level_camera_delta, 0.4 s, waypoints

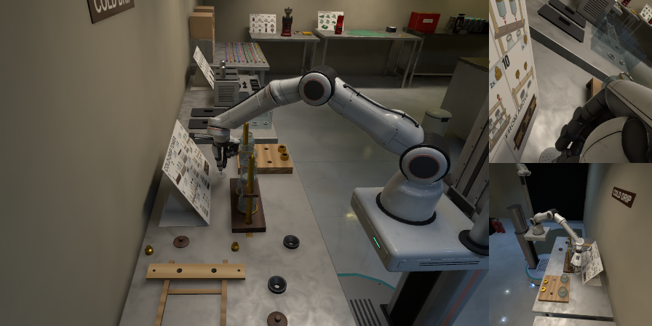R -86 752 1188, 0 100 0, 13 0 99, 2, tips 21 54 176, 33 76 178, 9 77 178, -14 57 86, -30 57 77. Base. Camera 840, 2 53 85, 100 -3 0

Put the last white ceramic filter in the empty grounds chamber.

R501404491500519499498t500508498i499497498m500496499r500502495l499502496
